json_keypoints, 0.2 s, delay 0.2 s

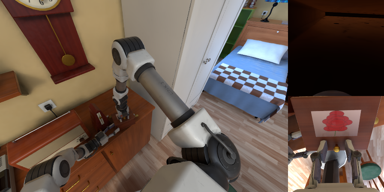R 549 -286 108, 5 -2 -100, -27 -96 0, 40. L 562 -207 55, 9 -99 -8, 100 9 0, 44. Camera 116 -59 779, 51 -50 -69, -70 -72 0
{"right": {"points": [543.0, -283.5, 227.5, 557.3, -256.4, 107.6, 541.0, -314.7, 107.8]}, "left": {"points": [552.1, -87.7, 64.5, 594.4, -204.0, 54.6, 530.6, -209.6, 54.7]}}

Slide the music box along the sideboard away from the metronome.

{"right": {"points": [542.3, -263.8, 257.1, 563.4, -240.0, 137.1, 535.7, -297.2, 137.7]}, "left": {"points": [548.6, -44.8, 70.0, 590.4, -161.4, 60.2, 526.5, -166.6, 59.6]}}
